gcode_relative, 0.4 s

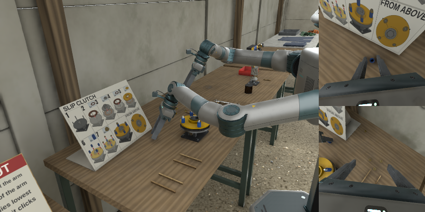R 674 -257 171, 48 -1 -88, -1 -100 0, 122. L 826 53 27, 46 9 -88, 20 -98 0, 37. Base. Camera 646 1095 628, 13 -91 -39, -99 -11 -5

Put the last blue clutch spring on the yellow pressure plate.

T2 G91 G1 X-0.3 Y-0.3 Z15.7 A0.1 B0.1 C-2.5 S0.0
